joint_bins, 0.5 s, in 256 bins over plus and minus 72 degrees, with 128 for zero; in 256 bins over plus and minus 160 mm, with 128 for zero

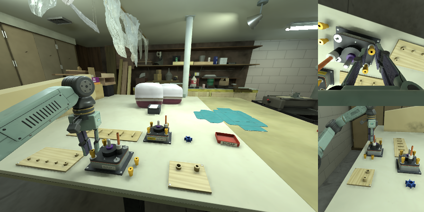R joints -60 113 63 89 64 115 153, 677 79 91, 0 0 -100, 25 97 0, 23. Torso joints 596. Base. Camera 243 -35 372, 89 -36 -28, -37 -93 0

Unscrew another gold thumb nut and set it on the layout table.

125 135 134 128 122 121 96 29 127 128 128 128
